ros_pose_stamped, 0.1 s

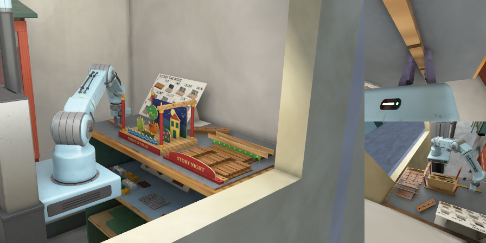R 544 497 23, 0 1 -100, -99 12 0, 19. Camera -467 -1150 603, 64 71 -28, 75 -67 1
pose: {position: {x: 0.5436, y: 0.4971, z: 0.0226}, orientation: {x: -0.664, y: 0.748, z: 0.002, w: 0.003}}
gripper: {position: 0.0190}

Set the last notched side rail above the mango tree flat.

pose: {position: {x: 0.5436, y: 0.4971, z: 0.0466}, orientation: {x: -0.663, y: 0.748, z: 0.002, w: 0.003}}
gripper: {position: 0.0002}
